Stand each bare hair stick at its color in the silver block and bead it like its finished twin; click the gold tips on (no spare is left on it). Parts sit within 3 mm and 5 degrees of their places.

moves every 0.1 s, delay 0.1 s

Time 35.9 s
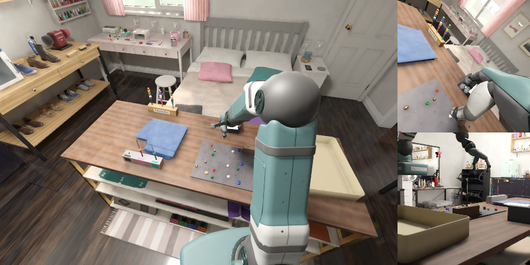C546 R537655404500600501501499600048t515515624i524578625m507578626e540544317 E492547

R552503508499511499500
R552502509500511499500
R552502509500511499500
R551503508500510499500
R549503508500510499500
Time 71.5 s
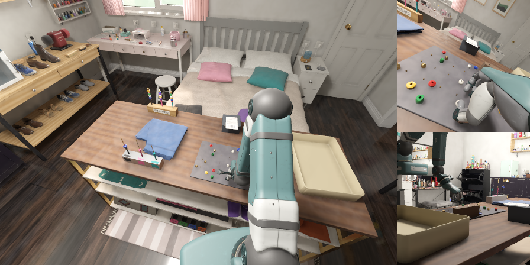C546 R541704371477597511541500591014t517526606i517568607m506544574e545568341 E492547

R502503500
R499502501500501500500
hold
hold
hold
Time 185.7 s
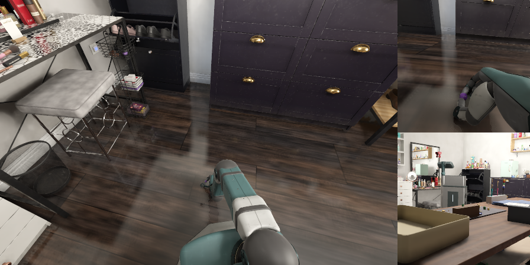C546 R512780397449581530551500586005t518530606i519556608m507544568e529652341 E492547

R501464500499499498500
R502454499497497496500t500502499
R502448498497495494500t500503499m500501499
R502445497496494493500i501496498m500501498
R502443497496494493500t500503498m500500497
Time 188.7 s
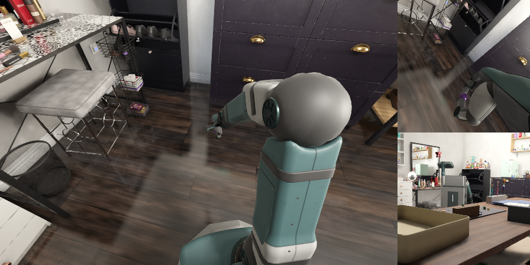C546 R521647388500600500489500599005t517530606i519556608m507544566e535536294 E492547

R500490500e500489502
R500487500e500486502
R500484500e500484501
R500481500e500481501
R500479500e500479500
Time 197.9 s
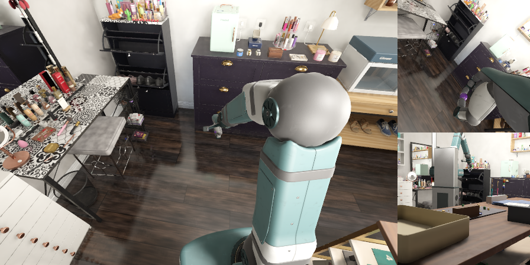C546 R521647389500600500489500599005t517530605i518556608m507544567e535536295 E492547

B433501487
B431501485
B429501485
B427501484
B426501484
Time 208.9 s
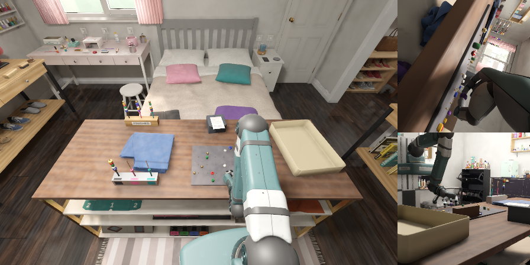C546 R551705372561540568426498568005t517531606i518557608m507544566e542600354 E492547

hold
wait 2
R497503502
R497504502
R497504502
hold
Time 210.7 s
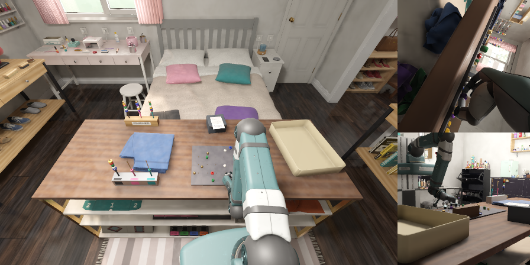C546 R551710372561541568426498568005t517531606i518557608m507544566e542604355 E492547

hold
hold
R497502501
hold
hold
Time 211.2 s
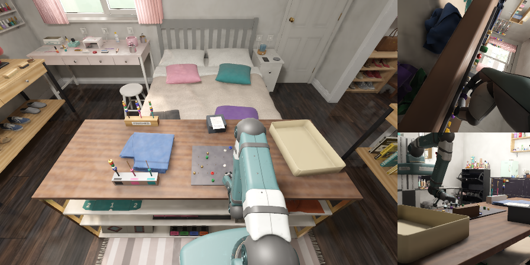C546 R550710372561541568426498567005t517531606i518557608m507544566e542604355 E492547

hold
Rt500500499i500498499
R497502501500500500500t500499500i500499500
Rt500498500i500502500
R498501501t500496500i500505500
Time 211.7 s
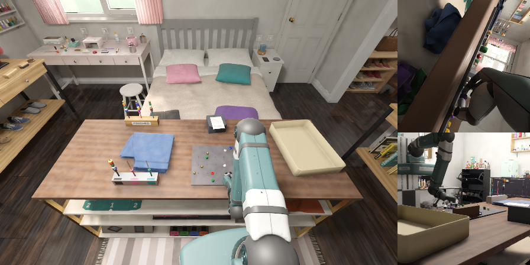C546 R550710372561541568426498567006t517529606i518557608m507544566e542604355 E492547

R498492502t499492500i498512499m500500502
R498482502499500501500t499494500m500499505
R498482501496502504500t500499500i499507499m500500506
R498488501492503507500i500502500m500500505
R498494502490504509500t501503500m500500503
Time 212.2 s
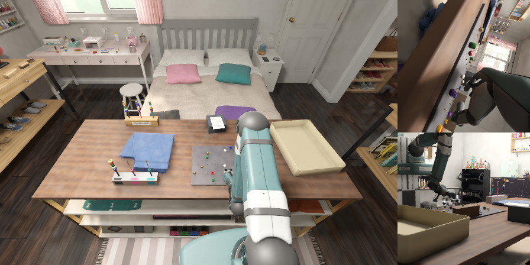C546 R550702372560548564428498569017t517524606i517569607m507544572e542592353 E492547

R498498502489505510500
R498500502488507511500i500499500m500500501
R498500502488508512500
R498500502489509512500
R498500502489509512500
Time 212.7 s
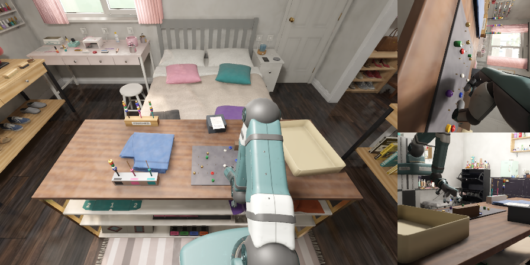C546 R550702371554571545437499578015t517526606i517568608m507544574e543577346 E492547

R498500502490510512500
R498501502491511512500
R498501502492512512500
R497501503493512512500
R497501503494513512500
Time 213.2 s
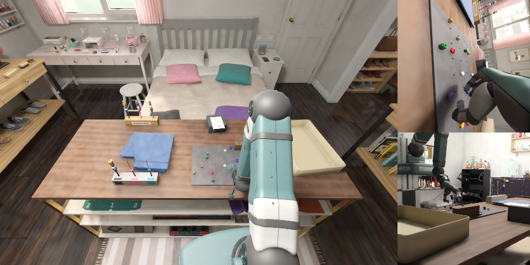C546 R551702371542588522454499589015t517526606i517568608m507544574e544568341 E492547

R498502502494513511500
R499502502495513511500
R499503501496514511500
R498503501497514511500
R498503502498514510500
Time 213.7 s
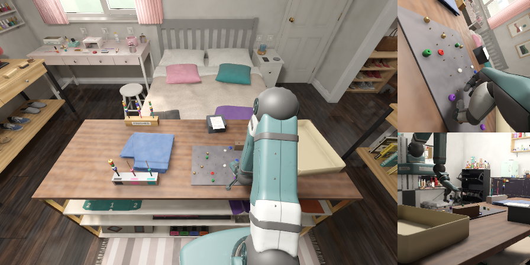C546 R551703370525597506478500598015t517526606i517568608m507544574e546565338 E492547

R499503502498515510500
R499503501499515510500
R499503501500515510500
R498504500500515510500
R498504500500515510500
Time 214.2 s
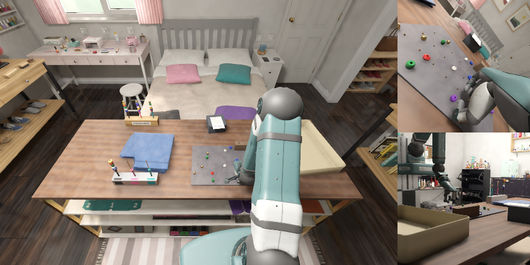C546 R551704369508600500504499600015t517526606i517568608m507544574e548565338 E492547

R498504500501515510500
R498503500502515510500
R499503500502515510500
R499504500503515509500
R498505500503514509500
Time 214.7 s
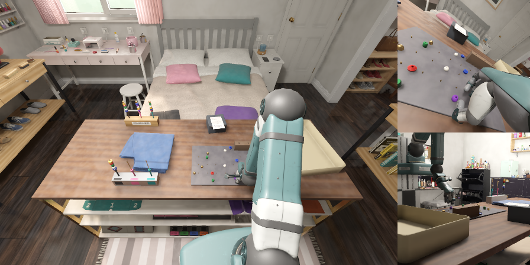C546 R552705368488599505534500594015t517526606i517568608m507544574e551567339 E492547

R497504500503512508500
R497503500503510506500
R497503501503508504500
R496503502502505503500
R496502502
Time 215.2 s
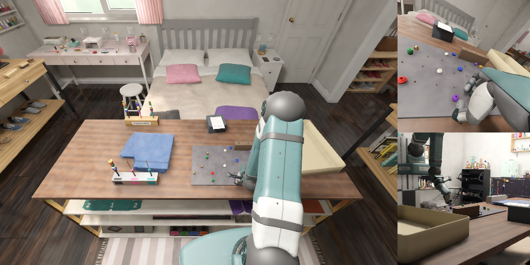C546 R552706368478597513549500587015t517526606i517568608m507544574e552569341 E492547

R496502502500501500500
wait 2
R495501502
hold
R492505504500499500500
R488511506500498500500
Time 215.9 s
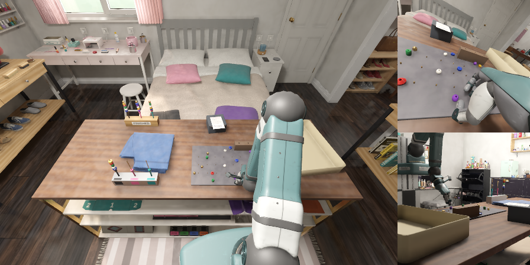C546 R552706368478597513550500587015t517526606i517568608m507544574e552570341 E492547

R487514506
R491514504500499500500
R494512503
R495509503
R496506502
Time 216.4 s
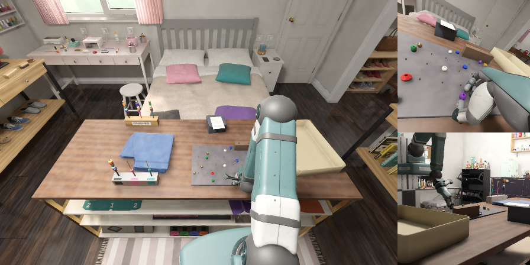C546 R549711369477597513548500588015t517526606i517568608m507544574e551576345 E492547

hold
R496502502
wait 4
R495501502
hold
R495502502
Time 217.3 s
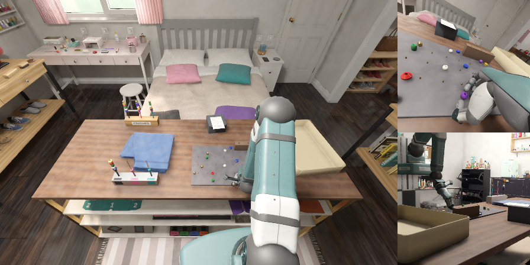C546 R549712369477597513548500588015t517526606i517568608m507544574e551576345 E492547

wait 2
Rt500504500i500495500
hold
Ri501495500
Rt500503500i501495500
Ri501495500
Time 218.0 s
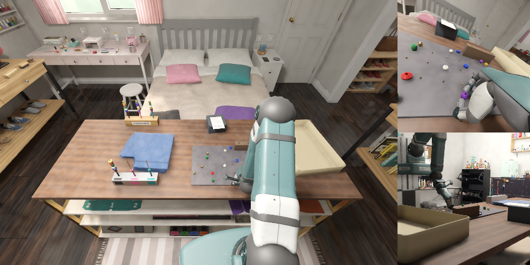C546 R549712369477597513548500588009t518529606i518563608m507544574e551576345 E492547

Rt500502500i500495500
Ri499500500
Rt500500499i500499499
Rt501502498i501497498m500500497
Rt501503498i501495497
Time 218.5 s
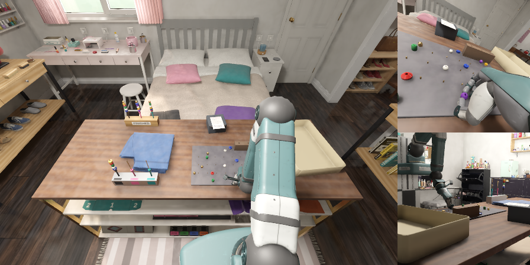C546 R549712369477597513548500588006t517531606i518560608m507544574e551576345 E492547

Rt501505499i501494498m500500497
Rt500504499m500500497
Rt500504499m500500497
Rt499502499i500497499m500500497
Rm500500497
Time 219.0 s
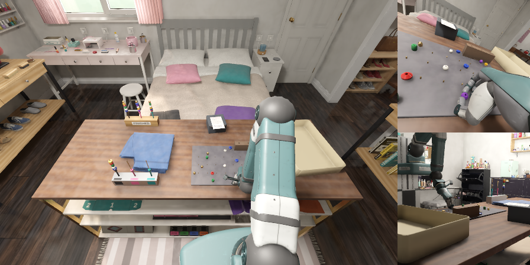C546 R549712369477597513548500588003t518533606i518558608m507544568e551576345 E492547

R496499502m500500497
R495487502
R492474502500499500500
R479467502500495500500
R465466502499491500500
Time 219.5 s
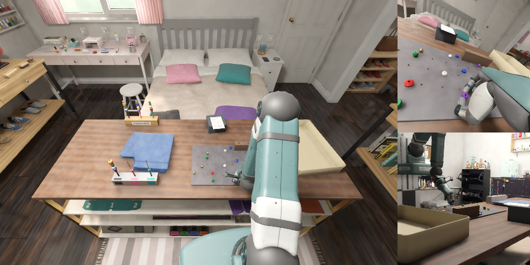C546 R547704369477596513547500588003t518533606i518559608m507544565e550570341 E492547

R453471502499488500500
R447476502500486500500i501496498
R445479502500486500500t500503498i501495498m500501499
R445479502500486501500t500504498i501494497m500501498
R445479502500486501500
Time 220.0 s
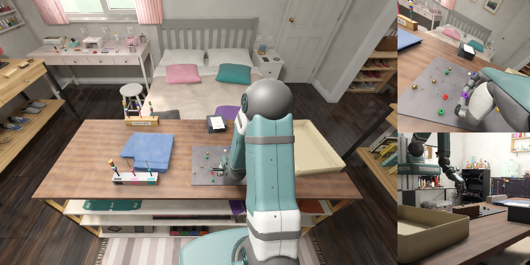C546 R521687369475597506522500598003t518533606i518559608m507545564e532553327 E492547

R445479502500486501500t500505498i501493497
R446479501499486501500t500505497
R447478501499487501500t500507497i501492497m500500499
R447478502500487501500
R447479502500487501500
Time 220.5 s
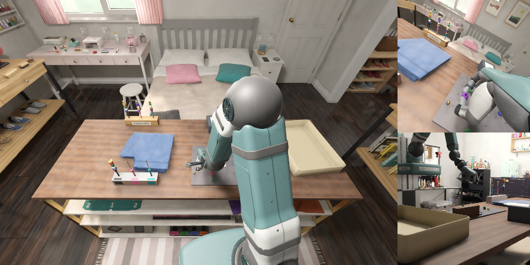C546 R492675369474597499497500600003t517533606i518558608m507545563e521545315 E492547

R448480502500488501500
R448481503500488501500
R447484503499489501500
R447487503499489501500
R447490504500489501500
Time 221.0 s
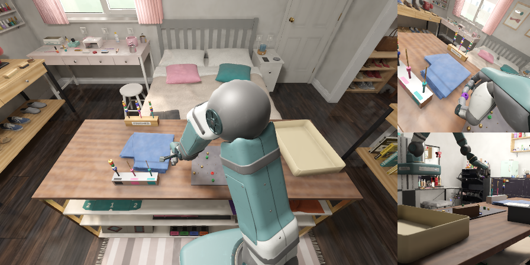C546 R463665368475597493476500597003t517533606i518558608m507545563e513544308 E492547

R447493504500489501500
R448497504499490501500
R448499505499491501500
R449501505499492501500
R453501505500492501500
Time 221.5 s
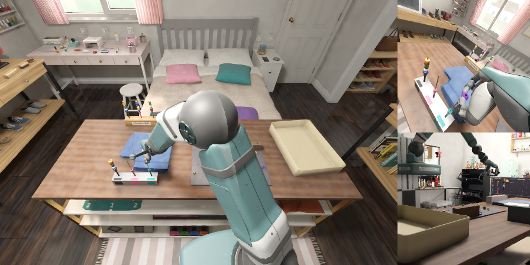C546 R433662367477597489460501592003t517533606i518558608m507545563e501550310 E492547

R464501506500494501500
R476501506500496501500
R487501507t501505497i501493496
R495501507499498501500t501503498i501495497
R500501507500499501500t501502499i501496498m500500501
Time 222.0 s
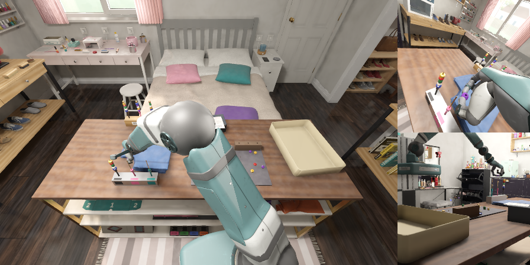C546 R418662367477597487454501589003t518533606i518558608m507545563e494555311 E492547

Rt500502499m500500502
hold
hold
R504502507
R503504507499498500500
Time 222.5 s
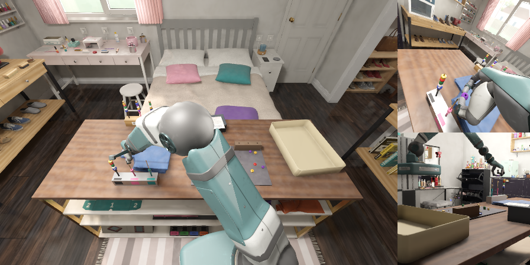C546 R418662367477596488453500589003t518533607i519558608m507545564e494555311 E492547

R502505506500498500500
R501505506
R502505507
R503505507499499500500
R504506507
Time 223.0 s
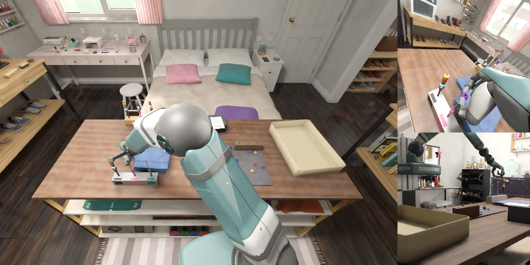C546 R416664366477597488452500588003t518533607i519558608m507545564e493556311 E492547

R505506508
R505506508
R505506508
R505506508
R505506508
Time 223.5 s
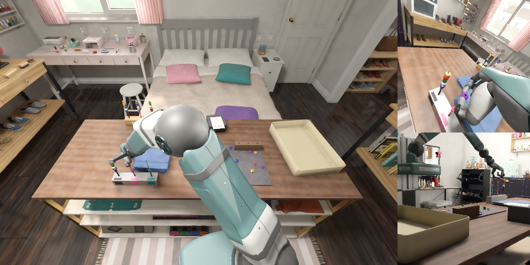C546 R416667366477597487452500588003t518533607i519558608m507545564e492558312 E492547

R505505508
hold
hold
hold
R505512509
R506523509
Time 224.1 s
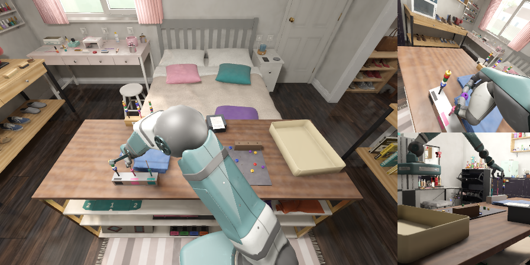C546 R416668366477597487452500588003t518533607i519558608m507545564e491558312 E492547

R506529510
R506529510
R506527509
R506524508
R506515508
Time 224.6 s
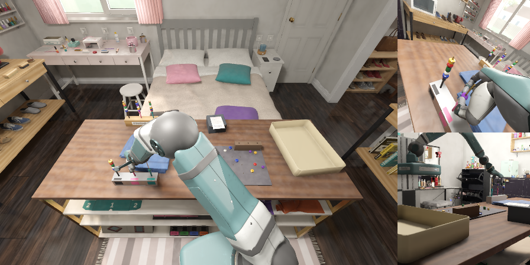C546 R417681367478597487452500588003t518533607i519558608m507545564e487566317 E492547

hold
hold
R505501508
Ri500497499
R505500508t500501500i500499500
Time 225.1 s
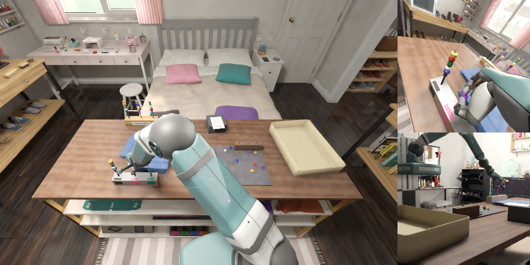C546 R417685367478597488452500588003t518533607i519558608m507545564e486568318 E492547

R505496508499500501500t500499500i500501500
R505485508t500496501i500503500
R505473507t500495500i500505499
R505460507t499490501i499510499m500499504
R508453508t499495499i499507499m500500506
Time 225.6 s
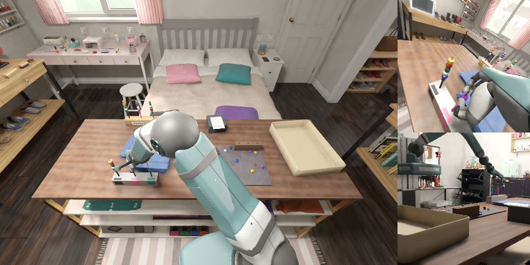C546 R417676367477597488453500588010t518529607i518563608m507545564e490561314 E492547

R520457509499502501500t499498499m499500506
R535468509499504501500m499500506
R547484510499507501500
R556496511498509502500t500501500m500499503
R559504510498510502500
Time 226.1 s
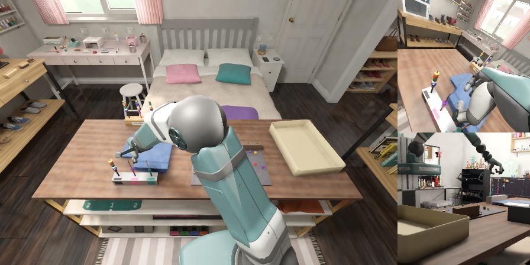C546 R431658368474596489460500592016t517525606i517569608m506544573e503548308 E492547

R559507510499510502500
R559511510499510501500
R559514510499510501500
R558517510499511501500
R557519509499512502500
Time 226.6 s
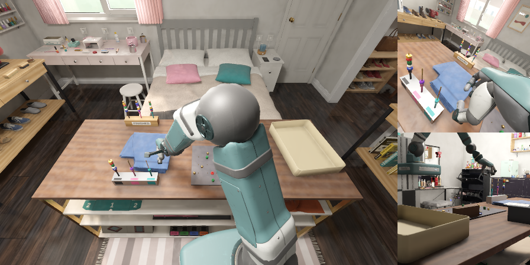C546 R456662369470595493478500597015t517526607i517569608m506543574e512544308 E492547

R557520509499512502500
R557521508499512501500
R557521508500513501500
R557521507500513501500
R556520507500514501500
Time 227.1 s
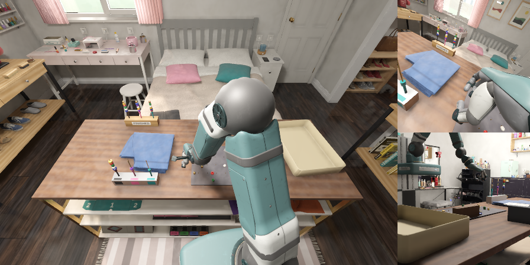C546 R487673371466594501504500600015t517526607i517569608m506543574e521546316 E492547

R555520506500514501500
R555521506500515501500
R555521505500515501500
R554521504501515501500
R554521505501515501500
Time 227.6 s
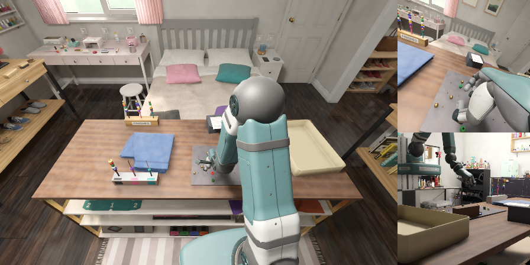C546 R515683373465593511530501595015t517526607i517569608m506543574e531552326 E492547

R553521505501515501500
R552521505501516501500
R551520504501516501500
R551520504501515500500
R551521504500515500500
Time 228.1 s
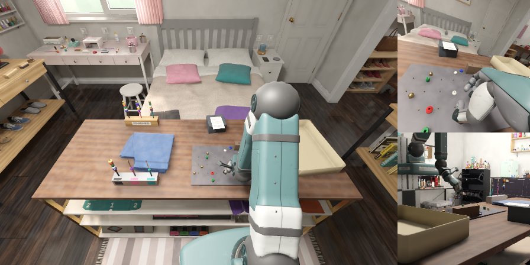C546 R540692375466592521554500584015t517526607i517569608m506543574e543559334 E492547

R549521505500515500500
R546520505501514500500
R543519504501513500500
R533515504501510500500
R522511504501507500500
